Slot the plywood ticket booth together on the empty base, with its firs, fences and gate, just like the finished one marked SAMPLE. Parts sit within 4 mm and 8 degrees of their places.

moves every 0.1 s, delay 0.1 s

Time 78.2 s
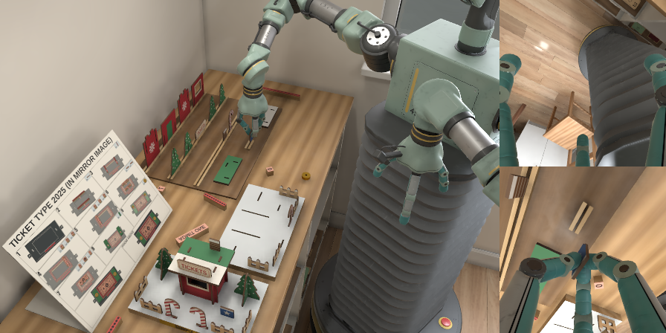C542 R509742556500600500594500467000t500490645i505504645m495504645e541650611 L592687435500600500435500576142t500582647i571459647m429459647e623641374

R520487424
R522491423
R524494423500501500500
R526496423
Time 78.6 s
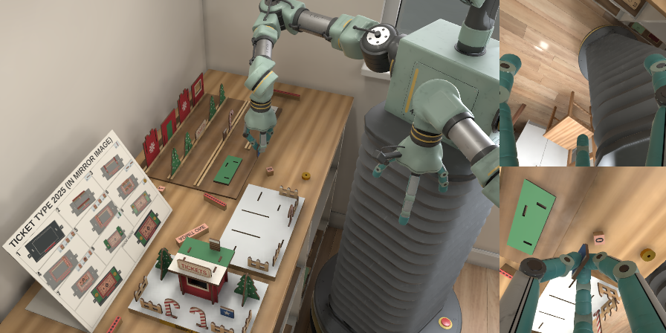C542 R515738531500600500594500467000t500490645i505504645m495504645e528660600 L592687435500600500435500576142t500582647i571459647m429459647e623641374

R527499424
R528504425e463534421
R526510431e471531422
R523519441e480529431
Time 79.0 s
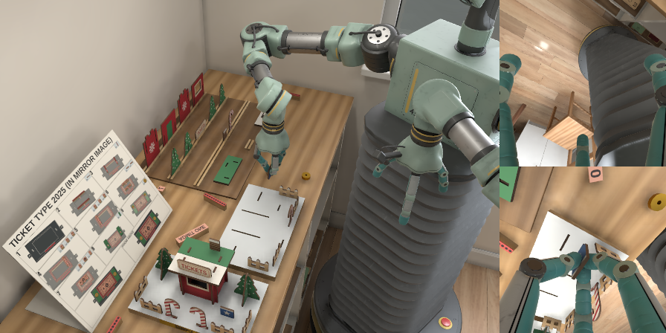C542 R523739506500600500594500466000t500490645i505504645m495504645e514672578 L592687435500600500435500576142t500582647i571459647m429459647e623641374

R518524457
R511526475
R506522490
R503517498
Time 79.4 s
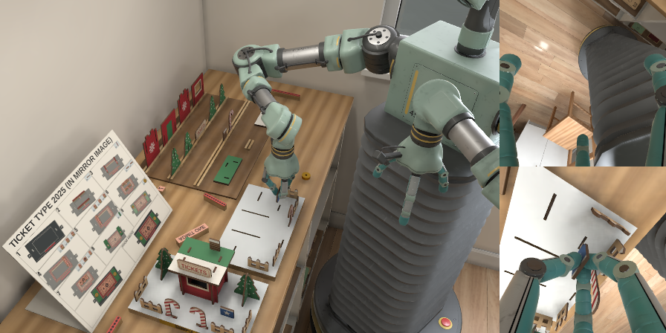C542 R528747492500600500594500466000t500490645i505504645m495504645e508681560 L592687435500600500435500576142t500582647i571459647m429459647e623641374

R501510500
hold
hold
hold
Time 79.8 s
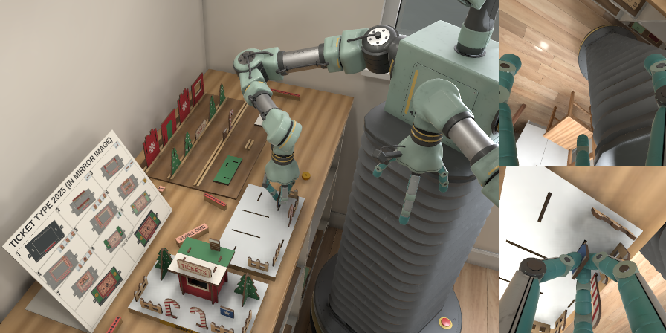C542 R528750492500600500594500466000t500490645i505504645m495504645e509684559 L592687435500600500435500576142t500582647i571459647m429459647e623641374

hold
hold
R502501501
R502503501500501499500
R503505501
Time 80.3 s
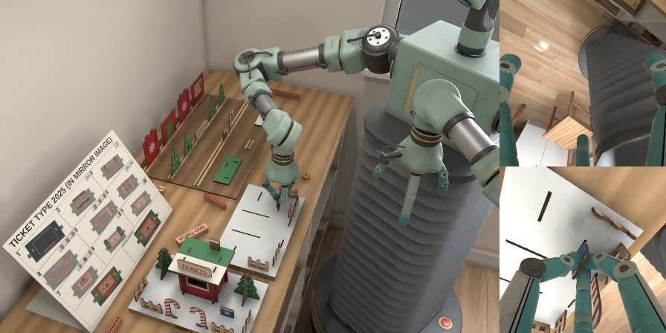C542 R528751492500600500594500466000t500490645i505504645m495504645e509684559 L592687435500600500435500576142t500582647i571459647m429459647e623641374

R502505500
R502506500
R501506500
R501505500
